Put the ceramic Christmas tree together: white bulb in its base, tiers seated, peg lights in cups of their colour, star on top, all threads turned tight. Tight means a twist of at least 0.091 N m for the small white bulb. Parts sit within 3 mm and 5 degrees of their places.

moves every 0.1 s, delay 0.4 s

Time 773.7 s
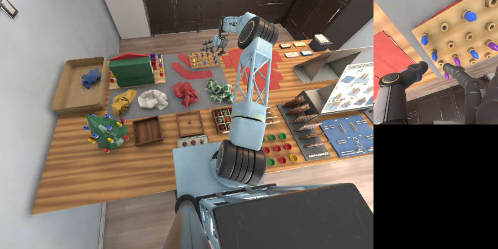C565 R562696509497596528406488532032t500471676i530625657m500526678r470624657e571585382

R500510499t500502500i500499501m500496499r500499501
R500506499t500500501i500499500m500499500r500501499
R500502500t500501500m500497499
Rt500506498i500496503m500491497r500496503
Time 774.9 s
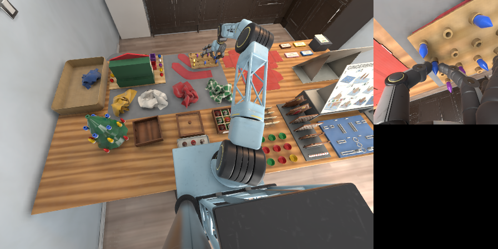C565 R561706509497596528406488532010t500481675i530615664m500514677r470616664e570591384

R471458465i500492505r500492505e500443476
R467463459i500492504r500493504e495443474
R462467455i500492504r500496502
R460471451
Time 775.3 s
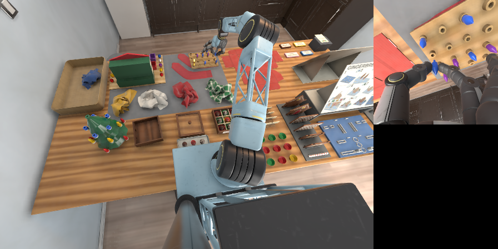C565 R557689504497596529406488532010t500481675i530605671m500514677r470605671e570575379

R459474450499499500500r500498501
R458476450
R458477450499498500500
R458478449
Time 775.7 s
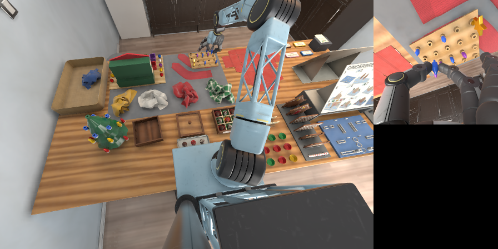C565 R545677489498596529406488532010t500481675i530597675m500514677r470599675e566552367

R458479449499498501500
R457481449498497501500
R458482449498497500500
R457482449499497500500
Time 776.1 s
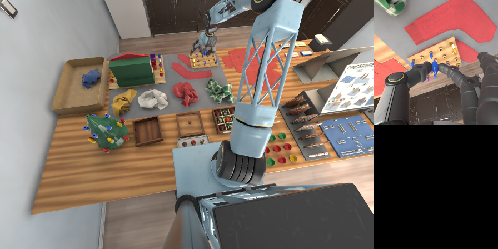C565 R529667468497596529405488530010t500481675i530595676m500514677r470598676e558534354

R456482449499497500500
R456483449499497500500
R457484450499497500500
R456484450499497500500
